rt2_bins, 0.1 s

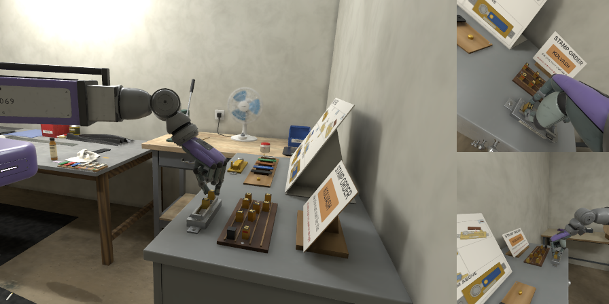R 632 262 999, 0 0 -100, 100 7 0, 0, tips 15 37 121, 16 63 122, 7 33 70, -8 29 64, -17 31 56. Base. Camera 870 -349 1260, -30 92 -24, 95 32 4

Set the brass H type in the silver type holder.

0 128 128 128 128 128 128 255 128 128 128 128 128 128 128 128 128 128 128 128 128 128 128 128 128 128
